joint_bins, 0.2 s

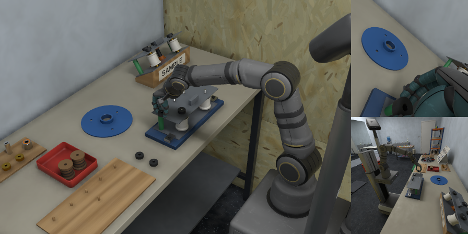R joints 8 14 13 97 -27 38 40, 557 5 129, -1 1 -100, 94 -33 -1, 23, tips 13 20 104, 21 56 105, 5 55 105. Torso joints 479. Base. Camera -183 929 1012, 47 -64 -61, -81 -58 -2

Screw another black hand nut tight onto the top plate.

166 143 142 109 171 128 45 27 128 130 127 128 127 128 128 127 128 128 128 128 128
